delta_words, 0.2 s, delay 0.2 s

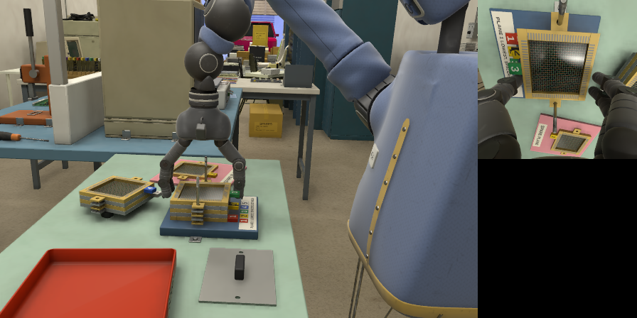R -68 321 843, -1 100 0, -100 -1 5, 127, tips 0 -76 176, 15 75 178, -15 74 178. Base. Camera 379, 1 29 96, 100 -3 0

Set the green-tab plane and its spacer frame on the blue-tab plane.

R right 2 up 1 near 1 tipaway 0 close 33t500513500i500486500m500487500 B500500500
